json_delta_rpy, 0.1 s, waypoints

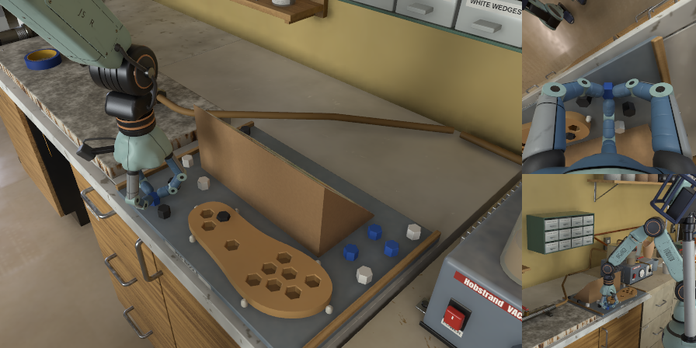R 405 62 24, 0 -1 -100, 96 29 0, 15, tips 0 -17 132, 13 7 132, -13 7 132. Base. Camera 17 -454 554, 64 46 -62, 57 -82 -2

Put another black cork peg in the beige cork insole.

{"arm": {"position": {"x": -0.1, "y": 0.4, "z": -0.8}, "grip": 0.00, "thumb": {"thumb_x": 0.0, "thumb_y": 5.6, "thumb_z": -3.4}, "index": {"index_x": -8.7, "index_y": -5.3, "index_z": -6.6}, "middle": {"middle_x": 8.7, "middle_y": -4.7, "middle_z": -5.9}}, "base": {"forward": -0.1, "left": -0.6, "turn_left": 0.0}}
